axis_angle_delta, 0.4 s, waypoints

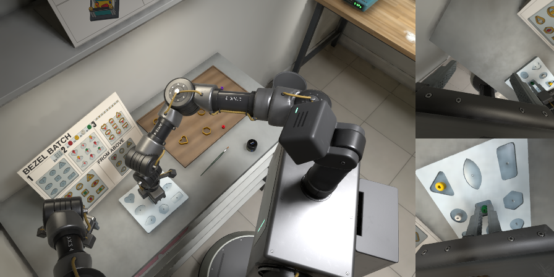R 501 -67 29, 0 0 -100, -83 56 0, 12. L 602 193 190, 0 0 -100, 0 -100 0, 110. Base. Camera 223 358 1267, 11 -51 -86, -96 -27 4

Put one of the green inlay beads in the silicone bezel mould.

right position: 0.0 0.0 -0.1; rotation: 0.18 -0.80 -0.57 0.1; gripper: 2.7
left position: 0.0 0.0 0.0
base: 0.0 0.0 0.0
